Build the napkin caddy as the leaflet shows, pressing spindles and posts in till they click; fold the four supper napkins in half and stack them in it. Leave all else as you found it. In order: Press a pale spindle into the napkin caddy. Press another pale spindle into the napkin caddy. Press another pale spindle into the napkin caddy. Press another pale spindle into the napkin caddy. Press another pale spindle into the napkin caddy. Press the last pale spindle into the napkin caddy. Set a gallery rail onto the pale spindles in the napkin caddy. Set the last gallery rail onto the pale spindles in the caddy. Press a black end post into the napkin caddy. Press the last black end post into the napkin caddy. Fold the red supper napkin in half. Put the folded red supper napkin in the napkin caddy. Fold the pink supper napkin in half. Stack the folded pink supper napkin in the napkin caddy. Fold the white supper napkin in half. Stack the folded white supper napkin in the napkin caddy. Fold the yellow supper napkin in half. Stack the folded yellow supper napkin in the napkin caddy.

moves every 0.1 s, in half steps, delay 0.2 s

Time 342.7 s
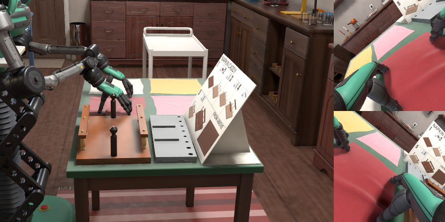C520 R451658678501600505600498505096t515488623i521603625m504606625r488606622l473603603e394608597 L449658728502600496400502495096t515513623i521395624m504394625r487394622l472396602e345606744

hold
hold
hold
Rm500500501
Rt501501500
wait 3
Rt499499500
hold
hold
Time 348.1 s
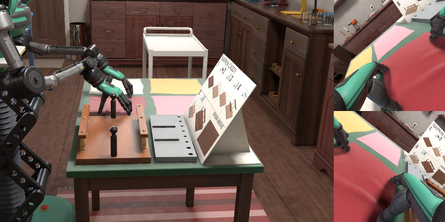C520 R451658678502600505600498505096t515488623i522604625m504607625r488606622l472603603e394608597 L449658728503600496400502495096t515512623i521395624m504394625r487394622l472396602e345606744

hold
Rm499500500 Lt500499500
hold
Rm499500501 Lt500498500
Lt500498500
Lt500497500
Lt500497501
Lt500497501
Lt500498501
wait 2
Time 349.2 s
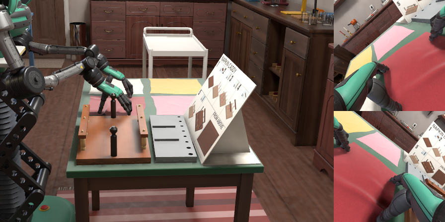C520 R451658678502600505600498505096t515488623i522604625m504607626r488606622l472603603e394608597 L449658728502600496400502495096t515509623i521395624m504393625r487394622l472396602e345606744

Rt501499500m500499500
Rt500502501i499498501m500497500r500498500l500497501 Lt500490503i500505501m500503501r500502500l500502501
Rt500508502i499492501m500491500r500492500l500493504 Lt500490502i500511501m500509500r500508500l500506503
R503512501t500512501i500489500m500488500r500489500 Lt500491501i500513501m500512500r500511500l500510505
Rt500512501i500491499m500487500r500489500l500495502 Lt499494500i500504500m500512500r500511500l500505502
Rt500507501i500498500m500487501r500496500l500497501 Lt499495500i500504500m500506501r500504500l500503501
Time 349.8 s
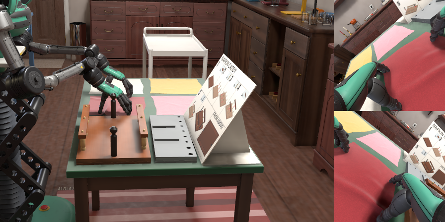C520 R451658678502600505600498505093t515491624i521595626m504603625r488599622l473596606e394608597 L449658728502600496400502495088t516505624i521406626m504399625r487402622l473404607e345606744

Rt500508501i500499500m500500501r500496500 L503512501t500494501m500506501r500504500
Rt501517502i500492501m500496501r500496500l500498501 Lt500494501
R503512501t501532500i500483499m500491500
Rt502544496i500479498m500487500 Lt500494500
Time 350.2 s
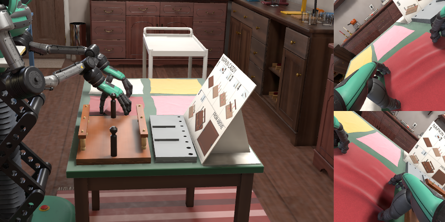C520 R451658678502600505600498505085t515496624i521592626m504599625r488593622l473593608e394608597 L449658728502600496400502495082t515503624i521409626m504402625r487408622l473410609e345606744

R507512501t503541495i500484498m500487500r500497500l500497501 Lm500505500
R511512499t503529494i500490498m500489499r500491500l500492501
R508510498t501510497i500491499m500486499r500487500l500487501
Rt499496501i500495500m500488500r500484500l500485500 L503510501t500497501i500499500m500501500l499497499
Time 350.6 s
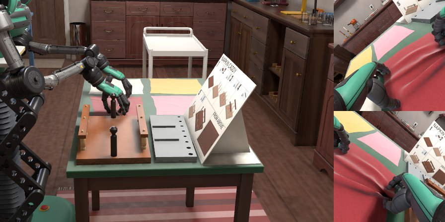C520 R451658679501600505600499505024t517537621i521568624m504586625r488586622l473588609e394608598 L449658728502600496400502495080t515502624i521410626m504404625r487409622l473411609e345606744

R500510500t499491503i500499501r500487500l500488499 Lt501483501i500506500m500504500r500503500l499499500
Ri500501501r500490500l500491500 Lt501472499i500512500m500507500
Rt499493502l500495500 Lt502469498i500513500m500508500
R501512502t499495501i500501501r500497500l500497500 Lt501476498m500507500r500504500l500503500
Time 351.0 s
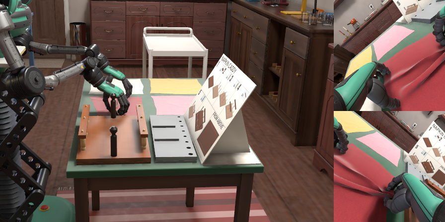C520 R452658678502600505600498505023t516532622i521564624m504578625r488570622l473572609e394608597 L449658728501600496400501495075t515499624i521413626m504405625r487410622l473410609e345606744

Rt499487502i500512501m500498501r500510500l500510500 Li500507499m500508500r500509500l500509500
R505504502500500500500t499479501i500518501m500505501r500515500l500514500 L504504500500500500500t500496499i500506499m500510500r500513500l500512500
R503504501t499470500i500520500m500513500r500520500l500520499 Lt500498500i500506499m500510500r500511500l500510500
Rt500469498i500516500m500517500r500514500l500514499 L503504501t500498500r500508500l500507500
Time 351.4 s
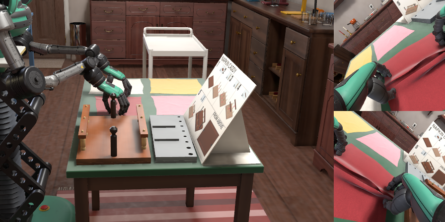C520 R452658678502600505600498505033t515526623i521571625m504576625r488572622l472574610e394608597 L449658728502600496400501495038t516473623i521425625m504414625r487418622l473417609e345606744

Rt500476498m500509500r500510499 Lt500497500i500504500m500505500r500505500l500505500
Rt500486498l500503499 Lt500496500i500504500m500504500r500504500l500504500
Rt500505501m500499500 Lm500504500r500504500l500503500
Rt500512502 Lt499509502i500496501r500501500l500499500
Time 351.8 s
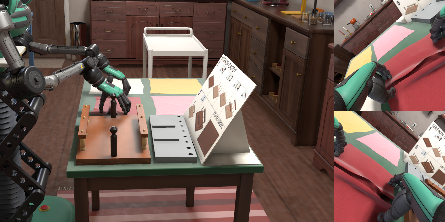C520 R451658678502600505600498505084t515491623i521590626m504591625r488590622l472591609e394608597 L449658728501600496400501495028t516471623i521431625m504424625r487428622l472427609e345606744

Rt500512502 Lt499516502i500489501m500496501r500491500l500491500
Lt499520501i500484500m500490500r500485500l500486500
Rt500505501 Lt500519500i500483500m500485500r500484500l500484499
Rt500505500 Lt500517499i500487500m500487500r500487499l500488498
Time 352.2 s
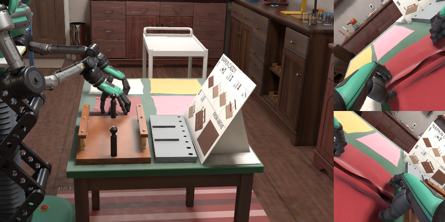C520 R451658678502600505600498505076t515499624i521591626m504591625r488592621l472591608e394608597 L449658728501600496400501495040t515480625i521425626m504424625r487425622l472422610e345606744

Lt500509500
Rt500505500 Lt500503500
hold
hold
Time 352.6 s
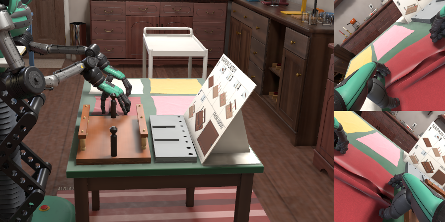C520 R452658678502600505600498505073t515503624i521591626m504591625r488592621l472591608e394608597 L449658728501600496400501495073t515498624i521410625m504410625r487410621l472408608e345606744

R503508501 L503508501
L503510501501500497500
R503510501 L503510501
L503512501
Rt501502500 Lt500499500
R505508502 L503510501
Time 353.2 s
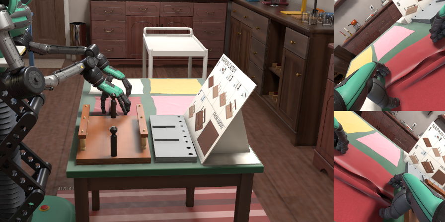C520 R451658678502600505600498505072t515504624i521591626m504591625r488592621l472591608e394608597 L449658728503600497400503495074t515498624i521410625m504409625r487409621l472407608e345606744

Lt501498500
Rt501502501
R503508501t501502501 Lt501497500
hold
